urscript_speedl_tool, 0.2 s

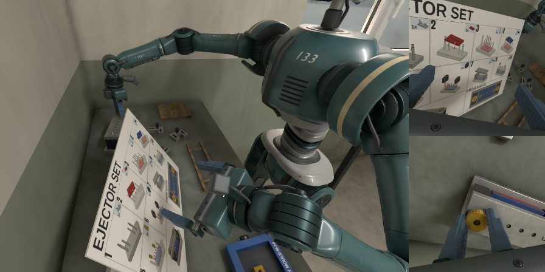R -336 473 796, -1 100 0, 65 0 -76, 26. L -11 331 277, -72 40 56, 49 -28 83, 110. Base. Camera 1424, 4 58 81, 100 -7 0

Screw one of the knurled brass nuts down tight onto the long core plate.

speedl(in_tool([0.000, 0.000, 0.000, 0.00, -0.02, -0.02]), a=5) # right
rq_move(159) # right
speedl(in_tool([0.000, 0.000, 0.000, 0.00, 0.00, 0.00]), a=5) # left
rq_move(0) # left
set_base([0.000, 0.000, 0.00])
